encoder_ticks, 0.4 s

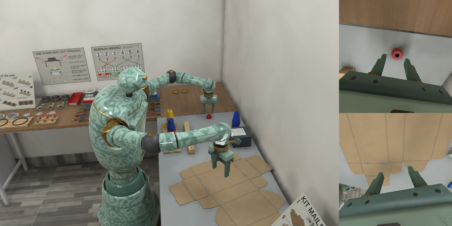R joints 124 37 -108 62 -110 112 -61, 639 -320 181, 1 0 -100, 73 -68 0, 66. L joints 103 68 -92 90 123 -106 -26, 529 433 56, -1 -1 -100, 99 14 -1, 48. Torso joints 209. Base. Camera 655 -1305 1045, -20 85 -49, 98 20 -6
3464,2468,814,2753,802,3322,1358,66,3216,2817,1004,3077,3451,846,1755,48,209,0,0,2048

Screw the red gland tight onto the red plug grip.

3464,2467,813,2753,802,3322,1358,66,3211,2817,1005,3077,3440,855,1752,48,209,0,0,2048
